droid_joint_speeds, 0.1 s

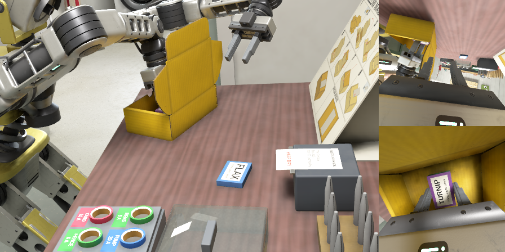R joints 121 4 -107 99 -75 77 -72, 393 40 851, 23 -7 -97, -30 -95 0, 52. L joints 98 25 -87 35 145 -106 91, 543 149 951, -31 -75 -58, 92 -38 0, 42. Torso joints 227. Base. Camera 793 -1135 1377, -27 86 -42, 96 25 -9

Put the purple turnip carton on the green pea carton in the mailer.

[0.00, 0.00, 0.00, 0.00, 0.00, 0.00, 0.00, 0.29, 0.00, 0.00, 0.00, 0.00, 0.00, 0.00, 0.00, 0.62, 0.000, 0.000, 0.000, 0.00]
